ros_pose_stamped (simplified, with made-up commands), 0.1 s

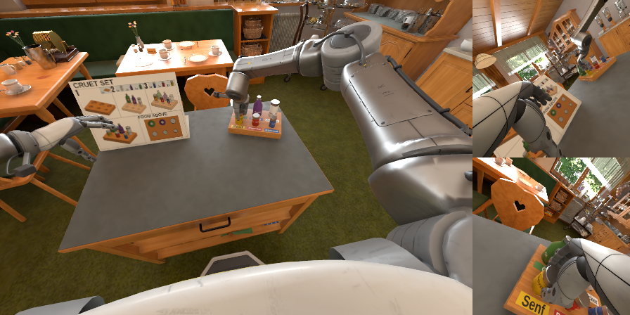R 782 -137 888, 2 -1 -100, 92 -39 2, 35, tips 14 25 134, 25 76 135, 6 76 135, -11 71 132. L 555 360 1004, 35 -24 -90, -75 51 -43, 104, tips 9 10 133, 25 -113 134, 6 -113 135, -11 -113 131. Base. Camera 130 -10 1383, 61 -10 -79, -17 -99 0
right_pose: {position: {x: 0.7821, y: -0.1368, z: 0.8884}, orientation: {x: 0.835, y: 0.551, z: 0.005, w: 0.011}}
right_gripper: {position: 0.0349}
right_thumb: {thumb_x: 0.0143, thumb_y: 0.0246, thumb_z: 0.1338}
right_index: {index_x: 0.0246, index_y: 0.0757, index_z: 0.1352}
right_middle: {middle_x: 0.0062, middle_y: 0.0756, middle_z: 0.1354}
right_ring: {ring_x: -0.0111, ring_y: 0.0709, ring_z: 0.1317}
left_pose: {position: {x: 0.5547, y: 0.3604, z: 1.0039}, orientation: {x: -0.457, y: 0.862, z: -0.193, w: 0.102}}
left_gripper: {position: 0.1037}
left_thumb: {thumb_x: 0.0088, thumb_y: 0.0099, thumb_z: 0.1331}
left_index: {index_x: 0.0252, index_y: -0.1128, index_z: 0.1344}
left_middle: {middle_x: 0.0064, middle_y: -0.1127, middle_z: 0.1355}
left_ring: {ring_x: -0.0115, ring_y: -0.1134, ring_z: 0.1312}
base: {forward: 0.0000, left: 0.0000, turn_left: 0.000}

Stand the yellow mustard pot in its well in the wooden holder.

right_pose: {position: {x: 0.7820, y: -0.1377, z: 0.8834}, orientation: {x: 0.835, y: 0.550, z: 0.005, w: 0.011}}
right_gripper: {position: 0.0201}
right_thumb: {thumb_x: 0.0143, thumb_y: 0.0366, thumb_z: 0.1318}
right_index: {index_x: 0.0238, index_y: 0.0690, index_z: 0.1337}
right_middle: {middle_x: 0.0063, middle_y: 0.0726, middle_z: 0.1344}
right_ring: {ring_x: -0.0111, ring_y: 0.0708, ring_z: 0.1318}
left_thumb: {thumb_x: 0.0086, thumb_y: 0.0105, thumb_z: 0.1329}
left_index: {index_x: 0.0253, index_y: -0.1136, index_z: 0.1345}
left_ring: {ring_x: -0.0115, ring_y: -0.1139, ring_z: 0.1307}
